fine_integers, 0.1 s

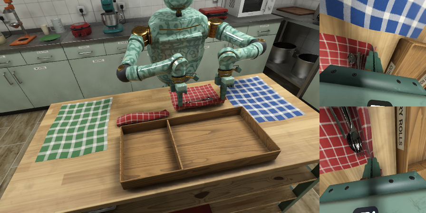R 534 -111 56, 19 1 -98, 98 -1 19, 2. L 540 124 55, 18 -1 -98, 98 -3 18, 2. Base. Camera 1196 -319 606, -77 11 -63, 20 98 -6
53424,-11069,5579,21402,21145,2163,214,53994,12363,5518,21575,20880,1958,164,0,0,0

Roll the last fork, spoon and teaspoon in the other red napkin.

52372,-11117,6165,21064,20795,2775,540,52935,12446,6113,21217,20540,2637,0,-1,-15,-2
